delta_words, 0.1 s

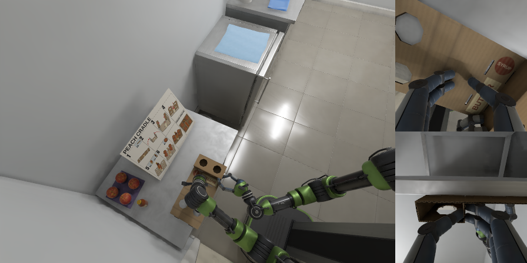R 83 1009 204, -89 -1 46, -46 11 -88, 0, tips 0 -2 142, 12 13 145, -12 12 145. L -30 1016 156, 0 100 0, 13 0 99, 23, tips 0 21 145, 12 -19 146, -12 -19 146. Base. Camera 1036, -4 90 44, 100 4 0

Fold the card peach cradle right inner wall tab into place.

R down 5 near 1 tipnear 1t500518489i500477488m500488495 L down 8 near 1 tipaway 0 close 2t500498500i500499500m500501500 B500500500
